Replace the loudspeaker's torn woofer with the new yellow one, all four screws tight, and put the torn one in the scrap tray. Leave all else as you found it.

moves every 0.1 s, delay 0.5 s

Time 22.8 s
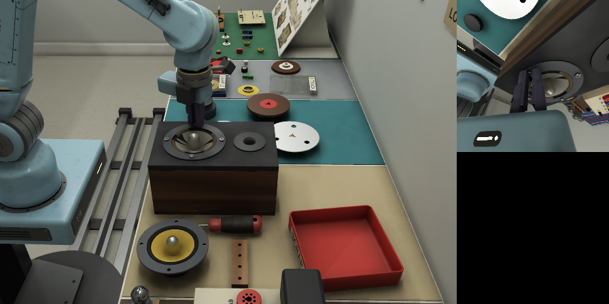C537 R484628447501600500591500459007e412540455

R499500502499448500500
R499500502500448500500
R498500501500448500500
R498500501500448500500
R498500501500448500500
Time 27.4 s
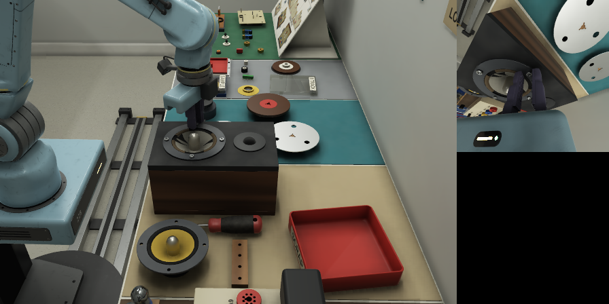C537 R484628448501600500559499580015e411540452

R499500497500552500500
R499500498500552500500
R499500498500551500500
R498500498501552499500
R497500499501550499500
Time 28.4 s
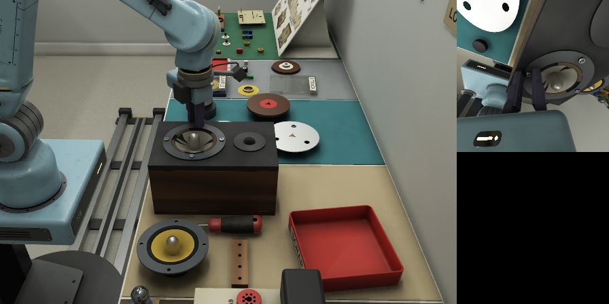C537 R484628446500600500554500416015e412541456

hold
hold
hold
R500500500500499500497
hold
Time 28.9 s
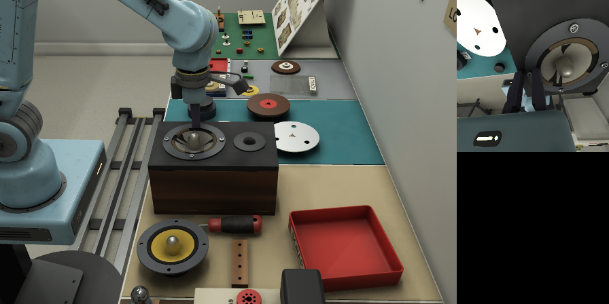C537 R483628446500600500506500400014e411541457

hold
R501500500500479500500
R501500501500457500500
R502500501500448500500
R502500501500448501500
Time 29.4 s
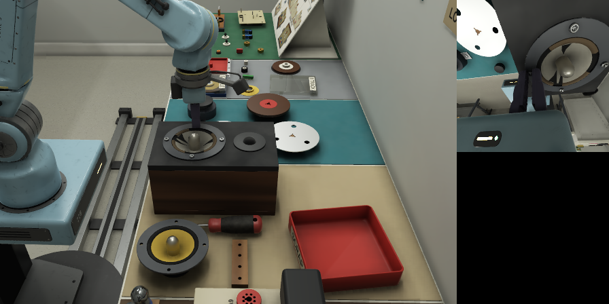C537 R483628446500600499506499400008e411541457

R501500501500448501500
R501500502500448500500
R501500502499448500500
R500500502499448500500
R500500502500449500500
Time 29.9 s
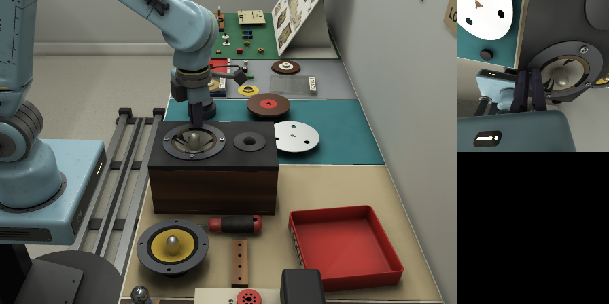C537 R484628446501600500554499416007e411541456

R500500502500448500500
R500500502500448500500
R499500502500448500500
R499500502499448500500
R499500502499448500500
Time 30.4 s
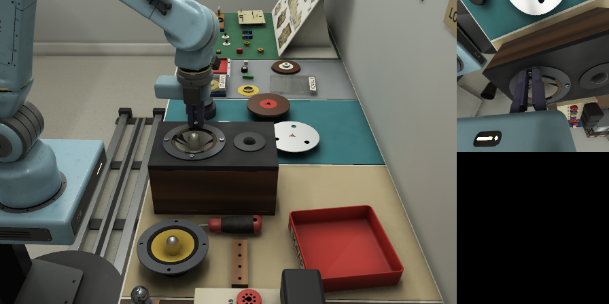C537 R484628447500600500600500497007e412541454

R498500501500448500500
R498500501500449500500
R498500501500449500500
R498500500500448500500
R498500500500447500500
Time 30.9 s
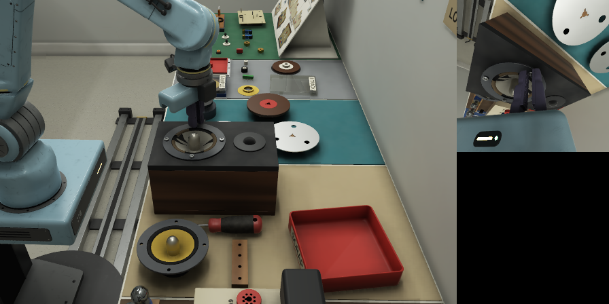C537 R484628448500600500559500580007e411541452

R498500500500448500500
R499500500500448500500
R499500499500449500500
R499500499500448500500e499500492
R499500499500448500500
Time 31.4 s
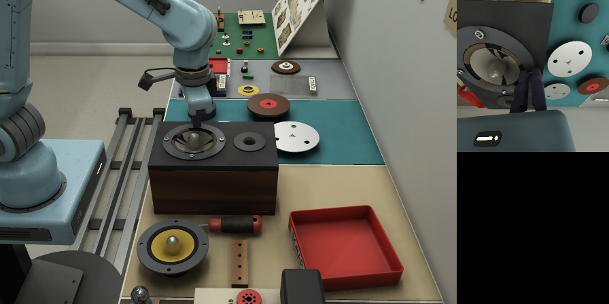C537 R483628448500600500467500595007e410540450

R500500499500448500500
R500500499500448500500
R500500499500448500500
R500500499500457500500
R500500500500478500500
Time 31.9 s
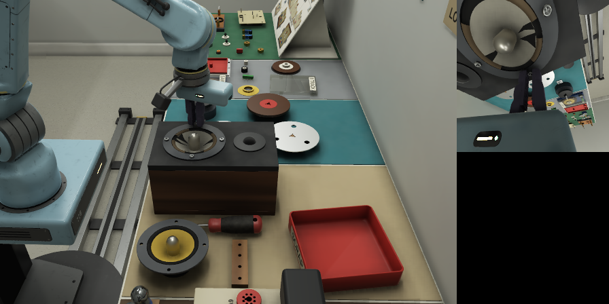C537 R482628447499600500404499526007e410540447

R500500500500495500508
hold
hold
hold
hold
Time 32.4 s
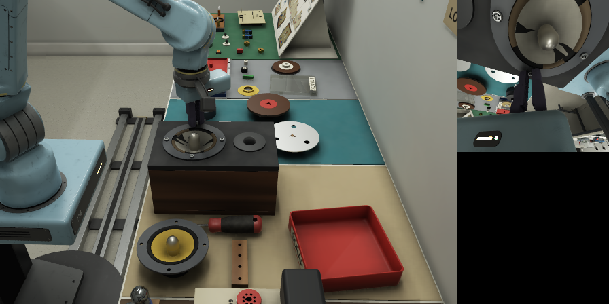C537 R483628446499600499421499439007e410541444

hold
R499500500501506500500
R498500500501515500500
R498500500500531500500
R499500502500545500500
R500500503500550500500
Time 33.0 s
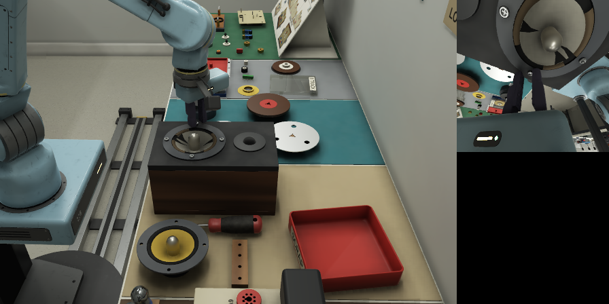C537 R482628446499600499424499435015e410541444

R500500503500552500500
R500500503500552500500
R500500503500551500500
R501500502500549500500
R502500502500550500500
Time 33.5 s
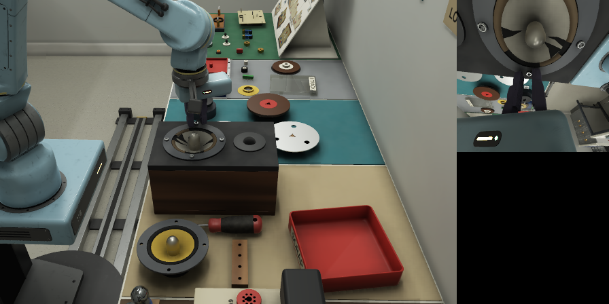C537 R482628447499600500404499473015e409540446

R503500502500550500500
R503500502500551500500
R503500501500551500500
R502500500500551500500
R503501499501551500500
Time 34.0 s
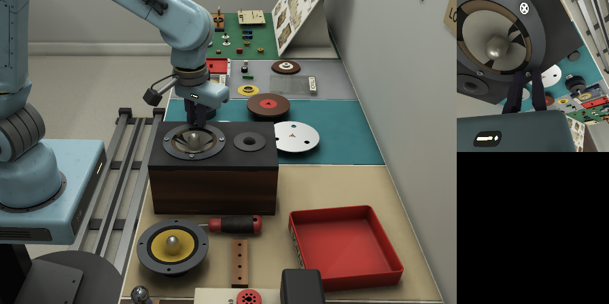C537 R482628448500600500422500563015e409540449

R503500499501551500500
R503500499500552500500
R502500499500553500500
R502500498500551500500
R501500497501552500500
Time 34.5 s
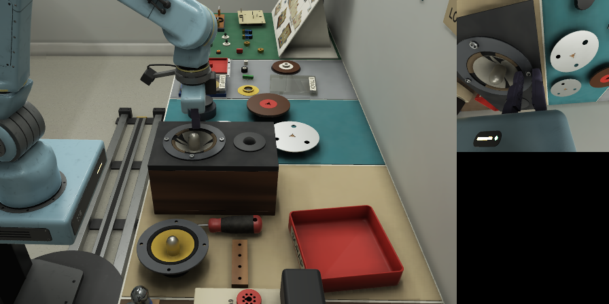C537 R483628449500600500506500600015e410540451

R501500497501552500500
R500500497500552500500
R500500497500551500500e500500500
R499500497500552500500
R499500497501552500500
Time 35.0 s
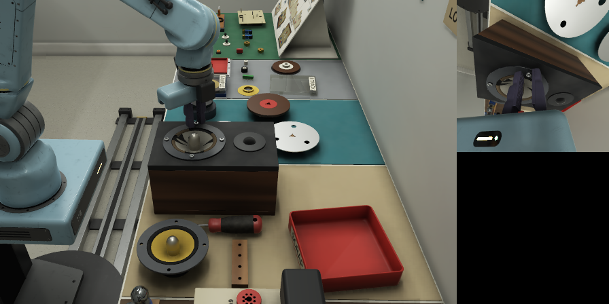C537 R485628448501600500586500552015e412541453

R498500499501552500500
R497500498500552500500
R498500499500550500500
R498500501500547499500
R498500501500534500500
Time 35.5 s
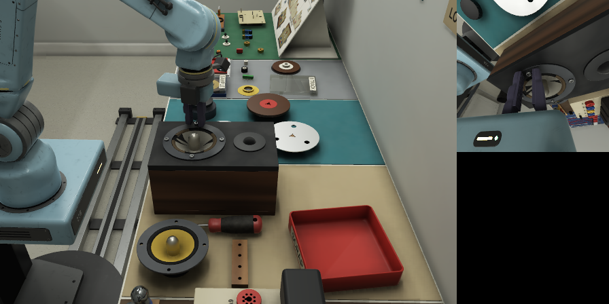C537 R485628446500600499591500459015e412541454

R498499501500516500500
R500500501500504500491
hold
hold
hold
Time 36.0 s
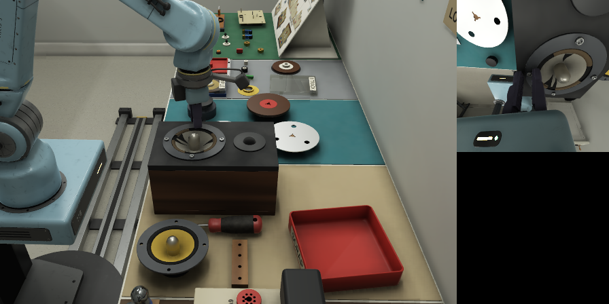C537 R484628446500600500521500402015e412541457

R500500500
R500500500500500500497
hold
hold
R501500500500478500500
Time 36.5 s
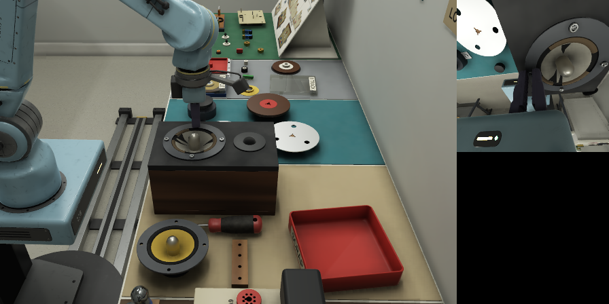C537 R483628446500600499506499400008e412540457

R502500501500457500500
R502500501500449500500
R502500501500448500500
R501500501500448500500
R501500502500448500500
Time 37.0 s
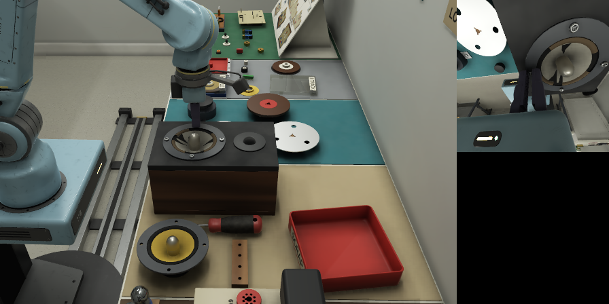C537 R483628446500600499506499400007e411540457

R501500502500447500500
R501500502499447500500
R500500502499448500500
R500500502500448500500
R499500502500448500500
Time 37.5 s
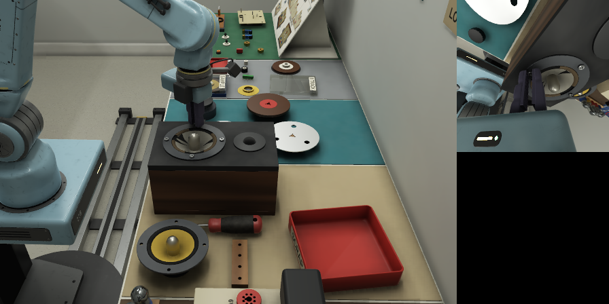C537 R484628446500600500581500442007e412541455

R499500502500449500500
R499500502499448500500
R499500502499448500500
R498500501500448500500
R498500501500449500500
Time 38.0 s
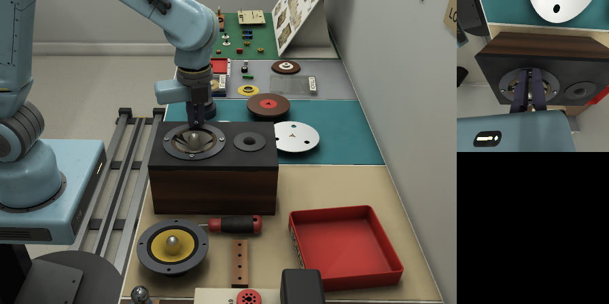C537 R484628447500600500594499535007e411540453

R498500501500448500500
R498500500500448500500
R498500500500448500500
R498500500499448500500
R498500500499448500500
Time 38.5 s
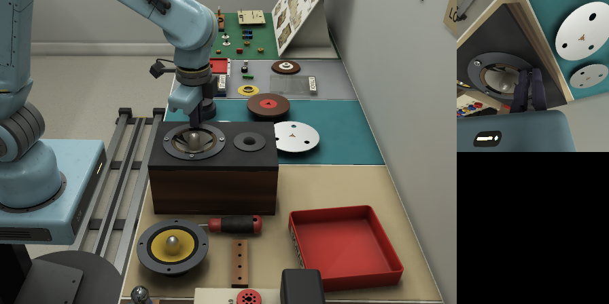C537 R484628448500600500524500597007e411540451

R499500499500448500500e499500492
R499500499500448500500
R499500499500448500500
R499500499500448500500
R500500499500448500500
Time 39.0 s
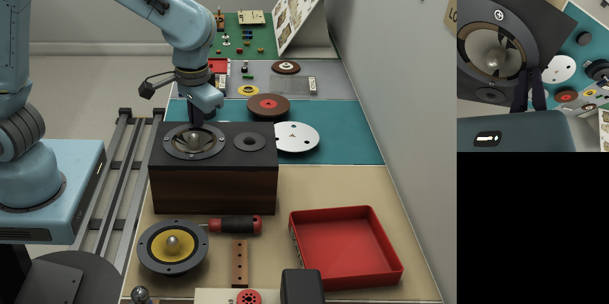C537 R483628448500600500434500575007e410540449

R500500499500449500500
R500500499500458500500
R500500500500477500500
R500500500500494500508
hold
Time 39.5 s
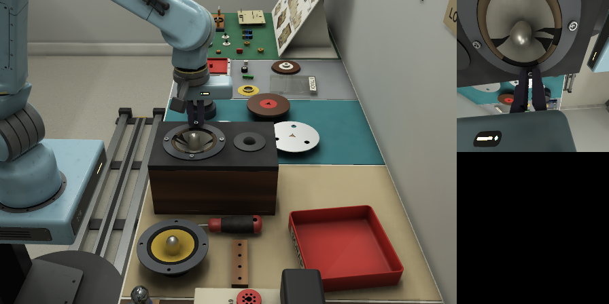C537 R482628447500600500401500487007e410540446

hold
hold
hold
hold
R499500500500507500500
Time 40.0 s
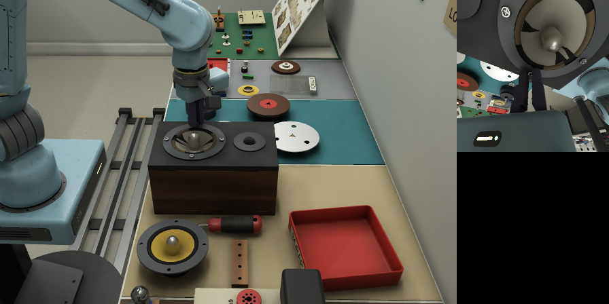C537 R483628446500600500424500435008e410541444

R498500500500516500500
R498500501500530500500
R499500502501544500500
R499500502501550500500
R500500502500550500500
R500500503500550500500
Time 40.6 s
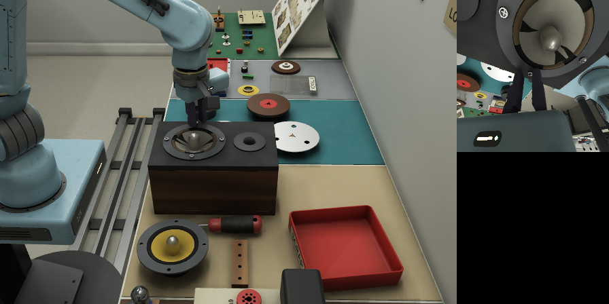C537 R482628446500600500421500438015e409541445

R501500503500550500500
R501500502500550500500
R502500502500549500500
R502500502500549500500
R503500502500550500500
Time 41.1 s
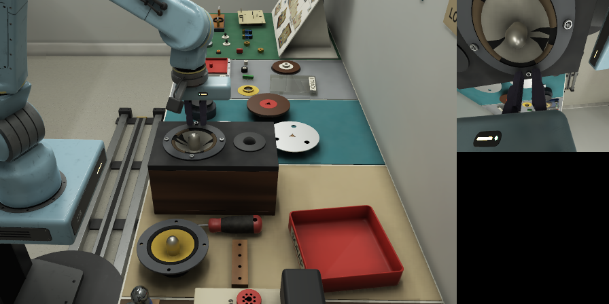C537 R482628447500600500401500510015e409540447

R503500501501551500500
R503500500501551500500
R503500499500552500500
R503501499500552500500
R502500499500552500500
